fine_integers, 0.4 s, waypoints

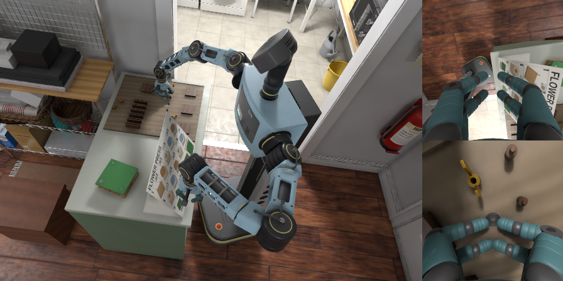R 365 -606 820, 0 0 -100, -75 67 0, 11, tips 19 -13 109, 19 14 109, -19 7 108, -19 -7 108. L 386 215 1152, -1 0 -100, 87 -50 -1, 15, tips 18 15 131, 19 -16 131, -19 -15 131, -19 16 131. Base. Camera 510 612 2142, -22 -52 -83, -96 26 9
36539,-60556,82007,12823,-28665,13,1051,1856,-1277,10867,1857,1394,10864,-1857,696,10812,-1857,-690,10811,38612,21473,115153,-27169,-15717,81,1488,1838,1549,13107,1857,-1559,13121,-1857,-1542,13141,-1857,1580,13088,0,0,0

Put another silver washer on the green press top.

36597,-60504,83375,12855,-28672,-17,0,1855,-954,10724,1857,936,10622,-1857,442,10634,-1857,-434,10634,38663,21364,115166,-27170,-15717,95,1497,1838,1587,13108,1857,-1558,13126,-1857,-1521,13124,-1857,1586,13083,-1,17,-1
